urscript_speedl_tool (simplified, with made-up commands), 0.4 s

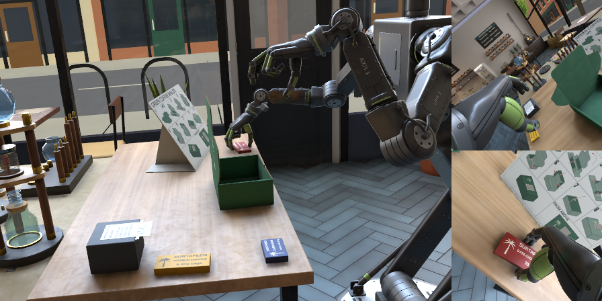R 23 535 1797, -1 100 -1, -98 -1 -21, 62, tips 15 8 124, 24 85 125, 6 87 125, -10 40 66, -22 40 59. L 97 177 1087, -41 91 9, 88 42 -20, 70, tips 15 -4 124, 24 -89 125, 7 -89 125, -10 -41 66, -21 -40 59. Base. Camera 1329, -2 29 96, 100 7 0

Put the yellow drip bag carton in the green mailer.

right: speedl(in_tool([0.000, 0.000, 0.000, 0.00, 0.00, 0.00]), a=5)
right: rq_move(150)
right: set_thumb([0.002, -0.002, 0.000])
right: set_index([-0.002, 0.002, 0.000])
right: set_middle([0.000, 0.000, 0.000])
right: set_ring([0.000, 0.000, 0.000])
right: set_little([0.000, 0.000, 0.000])
left: speedl(in_tool([0.000, 0.000, 0.000, 0.00, 0.00, 0.00]), a=5)
left: rq_move(69)
left: set_thumb([0.000, 0.000, 0.000])
left: set_index([0.000, 0.000, 0.000])
left: set_middle([0.000, 0.000, 0.000])
left: set_ring([0.000, 0.000, 0.000])
left: set_little([0.000, 0.000, 0.000])
set_base([0.000, 0.000, 0.000])
